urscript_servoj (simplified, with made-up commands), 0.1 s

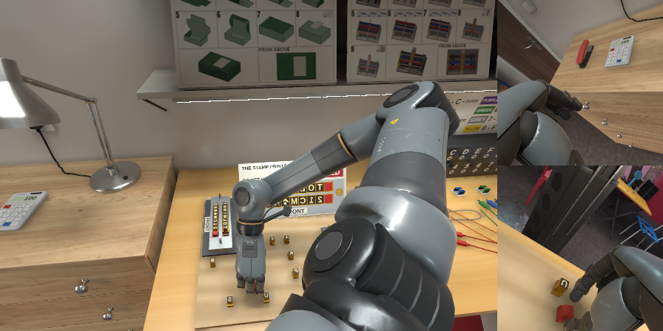R joints 36 105 -79 120 -54 59 54, 264 -290 920, 0 0 -100, -59 81 0, 10, tips 17 28 123, 25 64 125, 6 43 75, -13 40 67. L joints 42 56 -21 124 51 -99 50, 569 209 1182, 0 0 -100, -100 0 0, 96, tips 17 13 122, 29 -106 123, 6 -107 125, -18 -107 121. Torso joints 724. Base. Head -51 38. Camera 105 -67 1493, 50 -62 -61, -78 -63 0
right: servoj([0.6199, 1.8321, -1.3727, 2.0927, -0.9449, 1.0357, 0.9487])
right: rq_move(230)
right: set_thumb([0.017, 0.028, 0.123])
right: set_index([0.025, 0.064, 0.125])
right: set_middle([0.006, 0.043, 0.075])
right: set_ring([-0.013, 0.040, 0.067])
left: servoj([0.7402, 0.9781, -0.3581, 2.1574, 0.8895, -1.7312, 0.8751])
left: rq_move(0)
left: set_thumb([0.017, 0.013, 0.122])
left: set_index([0.029, -0.106, 0.123])
left: set_middle([0.006, -0.107, 0.125])
left: set_ring([-0.018, -0.107, 0.121])
set_torso([0.724])
set_base([0.000, 0.000, 0.0000])
set_head([-0.8882, 0.6556])

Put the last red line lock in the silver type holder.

right: servoj([0.6072, 1.8135, -1.3801, 2.0762, -0.9538, 1.0217, 0.9356])
right: rq_move(231)
right: set_thumb([0.017, 0.028, 0.124])
right: set_ring([-0.013, 0.040, 0.066])
left: servoj([0.7407, 0.9777, -0.3590, 2.1557, 0.8891, -1.7304, 0.8745])
set_base([0.000, 0.000, -0.0001])
set_head([-0.8856, 0.6556])
